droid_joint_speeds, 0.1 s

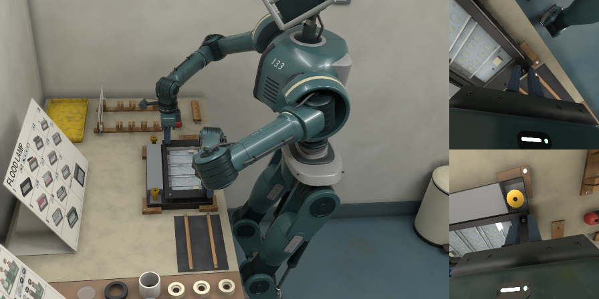R joints 51 46 -73 104 61 -85 53, 417 -203 65, 1 0 -100, 4 -100 0, 16. L joints 78 30 -114 121 -117 71 -46, 298 91 64, 1 0 -100, -59 81 0, 16. Torso joints 453. Base. Camera 461 1297 1124, -14 -80 -59, -99 12 7

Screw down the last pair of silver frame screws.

[0.18, 0.01, -0.22, -0.02, 0.10, 0.08, -2.05, 0.86, -0.34, 0.11, 0.36, -0.02, -0.10, 0.30, 2.05, 0.86, 0.003, 0.000, 0.000, 0.00]
